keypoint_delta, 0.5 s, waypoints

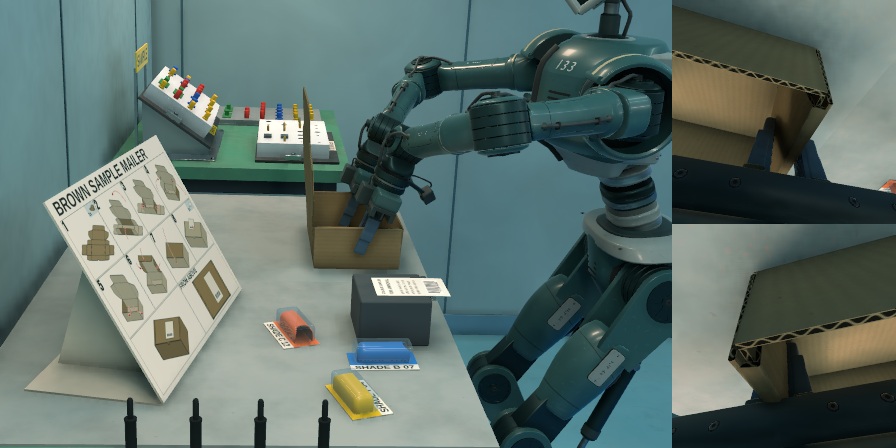R 42 579 1886, -36 93 -2, 8 0 -100, 9. L 68 553 1647, -37 93 -1, 10 3 -99, 21. Base. Camera 1398, 1 30 95, 100 -4 0

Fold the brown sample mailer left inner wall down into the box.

R503519501497498490496498508 L496500500499499507501501481 B500500500
